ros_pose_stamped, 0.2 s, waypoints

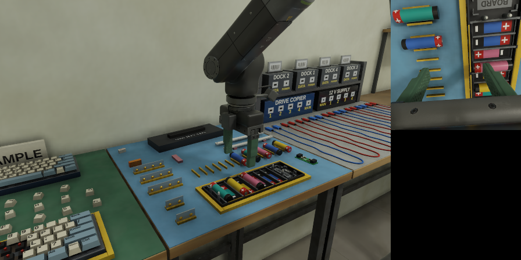R 490 21 51, 0 0 -100, -100 1 0, 80. Base. Camera 17 410 337, 82 -46 -34, -50 -87 -2
pose: {position: {x: 0.4897, y: 0.0208, z: 0.0510}, orientation: {x: -0.704, y: 0.710, z: 0.000, w: 0.000}}
gripper: {position: 0.0802}
base: {forward: 0.0000, left: 0.0000, turn_left: 0.000}

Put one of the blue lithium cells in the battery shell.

pose: {position: {x: 0.5378, y: -0.0204, z: 0.0478}, orientation: {x: -0.704, y: 0.710, z: 0.001, w: 0.001}}
base: {forward: 0.0000, left: 0.0002, turn_left: 0.000}
